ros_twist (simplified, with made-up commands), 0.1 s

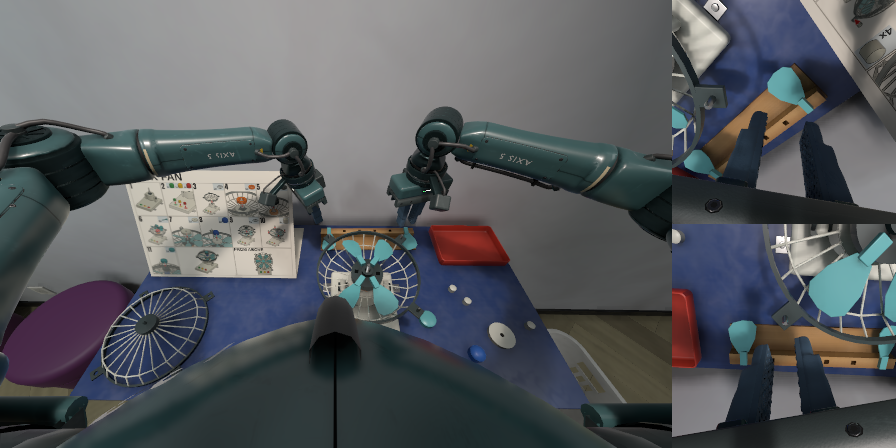R 461 -164 1012, 3 1 -100, -27 96 0, 19. L 505 53 984, 10 -16 -98, 85 53 0, 28. Base. Head 0 48. Camera 108 0 1388, 67 0 -74, 0 -100 0

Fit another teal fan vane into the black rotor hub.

right_twist: {linear: {x: 0.133, y: -0.135, z: -0.046}, angular: {x: -0.07, y: 0.00, z: 1.72}}
right_gripper: {position: 0.019}
left_twist: {linear: {x: 0.107, y: -0.088, z: -0.177}, angular: {x: -0.15, y: -0.20, z: 1.85}}
left_gripper: {position: 0.028}
cmd_vel: {linear: {x: 0.000, y: 0.000}, angular: {z: 0.00}}
head: {pan: 0.00, tilt: 0.00}
